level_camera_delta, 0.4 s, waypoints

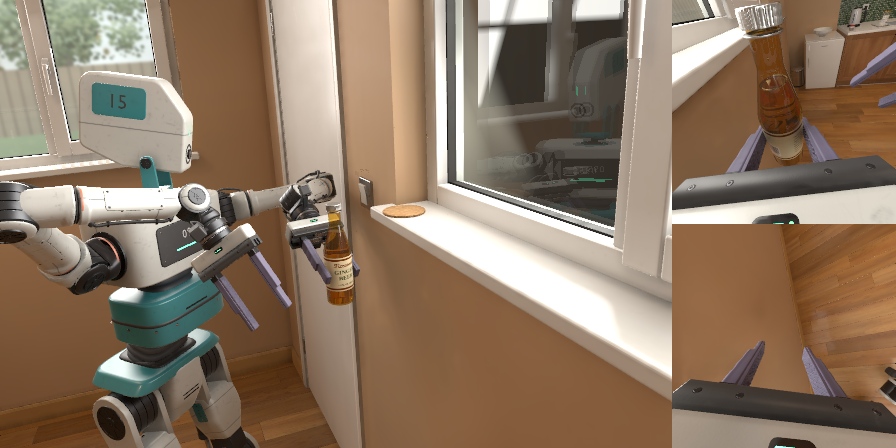R -161 436 919, 51 83 -22, -84 53 4, 70. L -19 429 1080, 41 49 -77, -88 0 -47, 60. Camera 1578, -2 28 96, 100 7 0

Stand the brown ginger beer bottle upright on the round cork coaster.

R490503468493500485499 L535414517499467500484
